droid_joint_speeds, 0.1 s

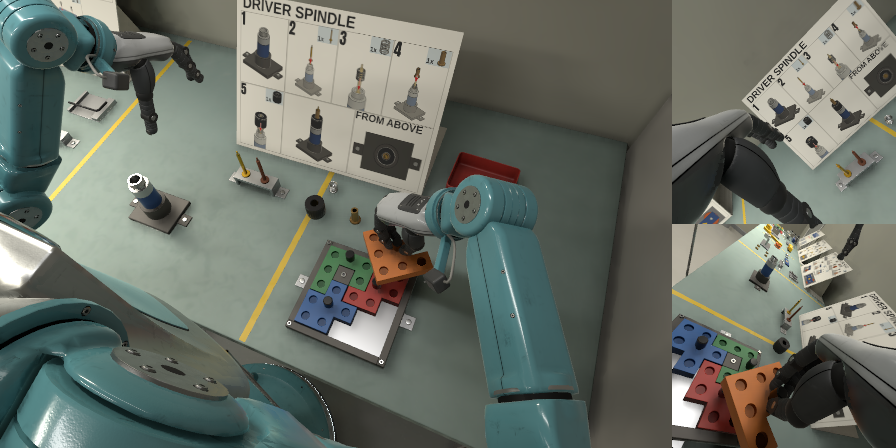R joints 14 50 -23 104 78 -67 -48, 383 -257 971, -1 2 -100, 36 93 1, 7, tips 15 34 124, 23 56 125, 6 56 125. L joints 26 7 -27 129 0 -114 28, 418 126 1114, 0 0 -100, -100 0 0, 96, tips 15 12 123, 21 -106 124, 4 -106 125. Torso joints 460. Base. Camera 83 -338 1565, 43 27 -86, 41 -91 -8

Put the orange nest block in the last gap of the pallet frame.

[0.03, 0.06, -0.09, 0.03, 0.30, -0.27, -0.58, 1.00, 0.000, 0.000, 0.000, 0.000, 0.000, 0.000, 0.000, 0.000, 0.000, 0.00, 0.00, 0.00, 0.00, 0.00, 0.00, 0.00, 0.00, 0.000, 0.000, 0.000, 0.000, 0.000, 0.000, 0.000, 0.000, 0.000, 0.000, 0.000, 0.000, 0.00]
